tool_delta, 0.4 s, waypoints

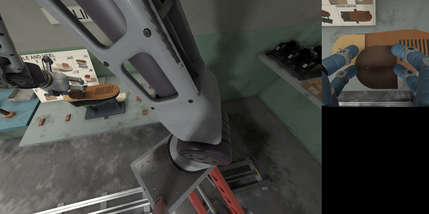R -416 376 362, -12 83 55, 98 0 21, 48, tips 18 -32 146, 18 32 147, -18 38 147, -18 -37 147. Base. Camera 644, 0 83 56, 100 0 0

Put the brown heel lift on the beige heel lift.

R520458517500498500501t500500500i500500500m500458485r500542485 B500500500
